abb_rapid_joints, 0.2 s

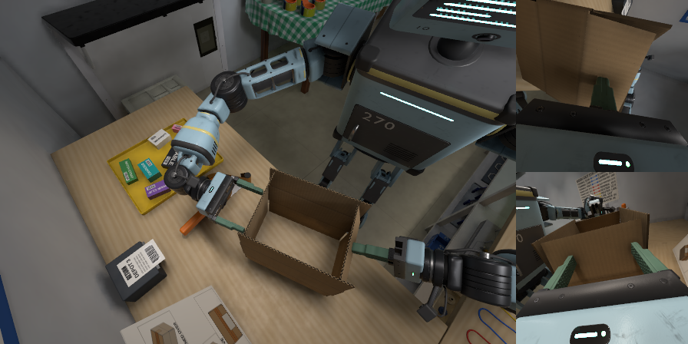R joints 88 47 -80 63 -8 84 79, 536 -217 236, -17 98 3, 99 17 -1, 100. L joints 85 48 -68 113 -79 41 63, 477 45 241, 17 -87 -46, 9 -45 89, 0. Torso joints 464. Base. Camera 709 -77 782, -43 -29 -85, -56 83 0
T_ROB_R: MoveAbsJ [87.7,47.2,-79.9,63.3,-7.6,84.4,78.7], vmax, fine, tool0;
T_ROB_R: g_MoveTo 100.1;
T_ROB_L: MoveAbsJ [85.0,47.7,-68.2,113.3,-78.9,40.5,62.9], vmax, fine, tool0;
T_ROB_L: g_MoveTo 0.0;
Set_torso [464.2];
Set_base [0.0,0.0,0.0];

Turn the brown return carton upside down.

T_ROB_R: MoveAbsJ [88.0,46.2,-80.1,62.3,-8.1,84.9,78.6], vmax, fine, tool0;
T_ROB_L: MoveAbsJ [85.0,47.1,-68.2,112.4,-78.8,40.5,62.4], vmax, fine, tool0;
T_ROB_L: g_MoveTo 0.1;
